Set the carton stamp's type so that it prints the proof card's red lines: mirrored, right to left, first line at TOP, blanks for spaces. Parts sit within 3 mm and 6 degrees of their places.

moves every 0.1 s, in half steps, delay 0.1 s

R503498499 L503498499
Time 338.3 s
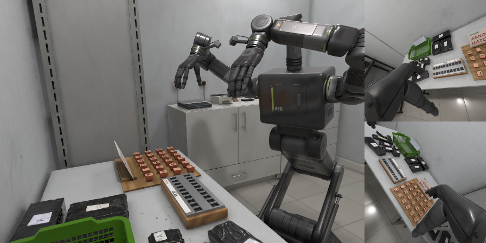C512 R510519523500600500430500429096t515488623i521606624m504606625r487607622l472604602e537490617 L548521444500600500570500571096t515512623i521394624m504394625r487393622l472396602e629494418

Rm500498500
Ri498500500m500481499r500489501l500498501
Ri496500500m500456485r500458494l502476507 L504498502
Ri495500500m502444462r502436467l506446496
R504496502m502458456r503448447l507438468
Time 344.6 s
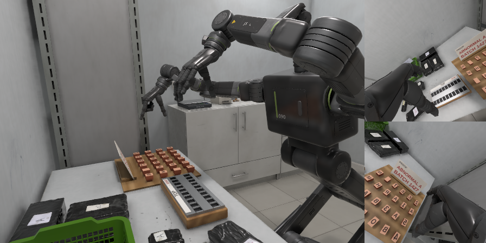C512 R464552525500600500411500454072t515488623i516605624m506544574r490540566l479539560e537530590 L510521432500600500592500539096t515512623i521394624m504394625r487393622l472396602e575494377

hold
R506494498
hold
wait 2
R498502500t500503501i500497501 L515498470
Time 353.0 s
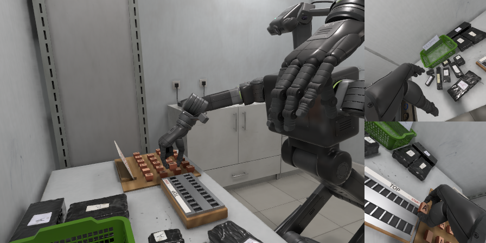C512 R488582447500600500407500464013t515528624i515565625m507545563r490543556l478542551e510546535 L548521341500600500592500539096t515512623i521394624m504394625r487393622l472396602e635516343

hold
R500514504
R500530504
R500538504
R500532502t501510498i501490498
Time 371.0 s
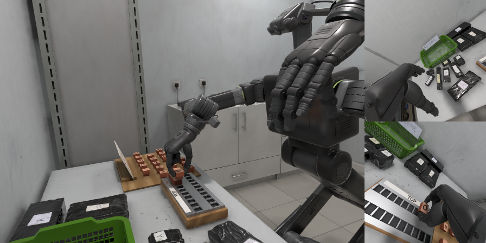C512 R495581430500600500407500463013t515528624i515566625m507545563r490542556l478542551e510545518 L548521341500600500592500539096t515512623i521394624m504394625r487393622l472396602e635516343

R502514504
R502530506500498500500
R502538508
R502532506t500509498i501491498
R502526504t500503499i500497499
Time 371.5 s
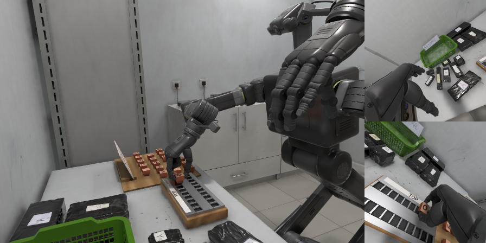C512 R495586430500600500407500463013t515528624i515566625m507545563r490542556l478542551e511548519 L548521341500600500592500539096t515512623i521394624m504394625r487393622l472396602e635516343

R500520502t500499500i500501500
R500512502t500499500i500501500
Rt500498500i500502500
Rt500498500i500502500
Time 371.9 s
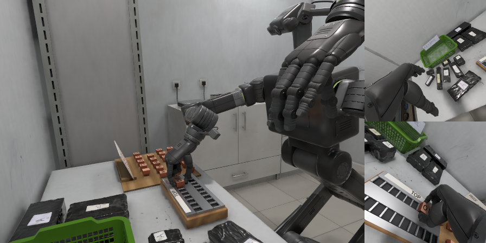C512 R495591431500600500407500463015t515526624i515568625m507545563r490542556l478542551e511550519 L548521341500600500592500539096t515512623i521394624m504394625r487393622l472396602e635516343

R502494502t500495500i500505500m500500502r500499502l500499501
R500476504m500499506r500497503l500500503
R498458508r500498506l500499504
R491456524t500498500m499500506r500499504l501497504e492472518
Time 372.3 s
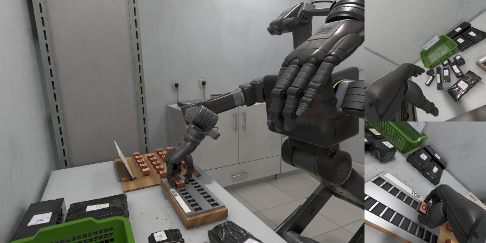C512 R495590431500600500407500463021t515522624i515572625m507544565r490541557l478541552e511550519 L548521341500600500592500539096t515512623i521394624m504394625r487393622l472396602e635516343

R483470546m499500506r500500503l501498505
R470484573r500501504
R464496591
R460500601500498500500m500500502r500501503l500500502
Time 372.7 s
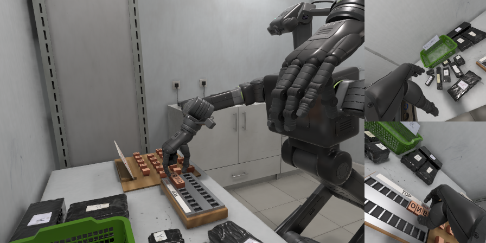C512 R491583438500600500407500463023t515521624i515573625m506543572r490540562l479539558e510546527 L548521341500600500592500539096t515512623i521394624m504394625r487393622l472396602e635516343

R458500601r500500502e514492596
R458498599e518488594
R460498601e522488591
R460500601e528490589
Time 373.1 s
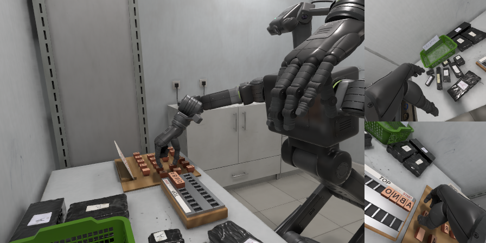C512 R483584458500600500408500462023t515521624i515573625m506543574r490541566l478539560e512545546 L548520341500600500592500539096t515512623i521394624m504394625r487393622l472396602e635516343

R460498601
R458500601
R460504597500498500500
R466522581
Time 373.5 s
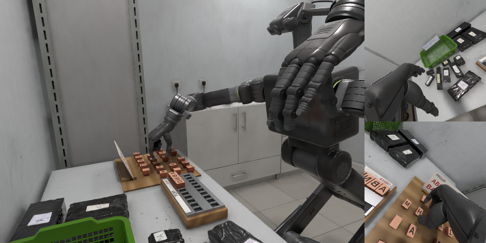C512 R474584477500600500408500462023t515521624i515573625m506543574r490541566l478539560e518543563 L548520341500600500592500539096t515512623i521394624m504394625r487393622l472396602e635516343

R477536561
R487532534
R496516514
hold
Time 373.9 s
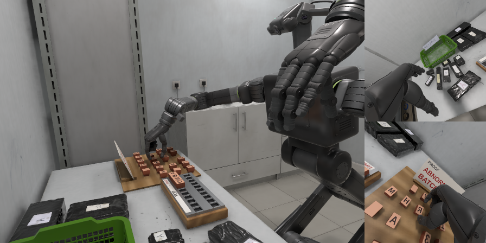C512 R469589490500600500408500461023t515521624i515573625m506543574r490541566l478539560e523544572 L548520341500600500592500539096t515512623i521394624m504394625r487393622l472396602e635516343

hold
hold
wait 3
R502498498
hold
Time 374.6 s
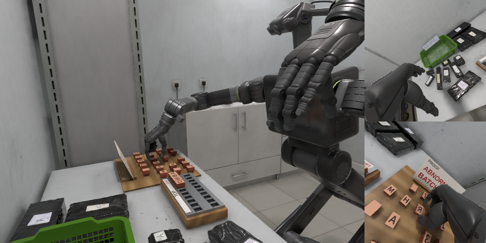C512 R469590490500600500408500461023t515521624i515573625m506543574r490541566l478539560e523544572 L548520341500600500592500539096t515512623i521394624m504394625r487393622l472396602e635516343

hold
hold
R500516502t500502500i500498500
R500534502t500503500i500497500
